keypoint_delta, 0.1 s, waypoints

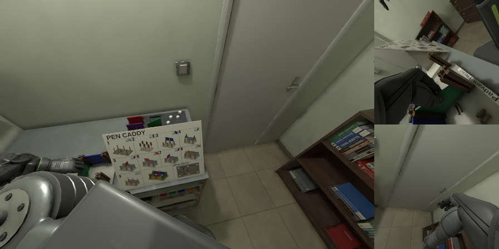R 429 115 255, 0 100 0, 39 0 92, 81, tips 13 -10 103, 18 89 104, 3 90 105, -11 90 102, -24 88 86. L -517 599 225, 3 98 21, -98 7 -16, 2, tips 12 -31 105, 18 -46 106, 3 -45 106, -11 -46 102, -23 -48 92. Base. Head 23 49. Camera 678, 0 75 66, 100 0 0

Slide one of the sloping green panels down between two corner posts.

R500500499500500501500500501 L500500500504500500495501499t502487495i500506497m501504497r500506500l500507500 B500500500
